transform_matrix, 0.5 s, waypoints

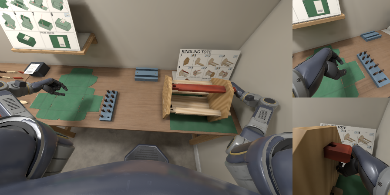R 527 -450 1008, 28 59 -76, 94 -2 33, 6, tips 16 33 124, 16 62 125, 7 45 63, -10 43 56, -22 42 51. L 415 515 1072, 0 -50 -87, -100 0 0, 9, tips 15 -30 125, 15 -63 126, 6 -44 75, -10 -40 66, -22 -39 60. Base. Head 4 60. Camera 100 4 1604, 50 3 -87, 6 -100 0
right matrix: -0.183 0.943 0.279 0.527 0.808 -0.017 0.589 -0.450 0.560 0.333 -0.759 1.008; gripper: 0.006; thumb: 0.016 0.033 0.124; index: 0.016 0.062 0.125; middle: 0.007 0.045 0.063; ring: -0.010 0.043 0.056; little: -0.022 0.042 0.051
left matrix: 0.000 -1.000 0.001 0.415 -0.867 0.000 -0.499 0.515 0.499 -0.001 -0.867 1.072; gripper: 0.009; thumb: 0.015 -0.030 0.125; index: 0.015 -0.063 0.126; middle: 0.006 -0.044 0.075; ring: -0.010 -0.040 0.066; little: -0.022 -0.039 0.060
base: 0.000 0.000 0.000
head: 0.061 1.048

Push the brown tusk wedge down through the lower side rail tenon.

right matrix: -0.193 0.941 0.279 0.527 0.806 -0.010 0.591 -0.451 0.559 0.339 -0.757 0.987; gripper: 0.005; thumb: 0.016 0.032 0.124; middle: 0.007 0.042 0.067; ring: -0.010 0.040 0.060; little: -0.021 0.040 0.056
left matrix: 0.000 -1.000 0.001 0.415 -0.866 0.000 -0.500 0.514 0.500 -0.001 -0.866 1.072; index: 0.015 -0.064 0.126; middle: 0.006 -0.043 0.075; ring: -0.010 -0.040 0.067; little: -0.021 -0.039 0.060
head: 0.058 1.047
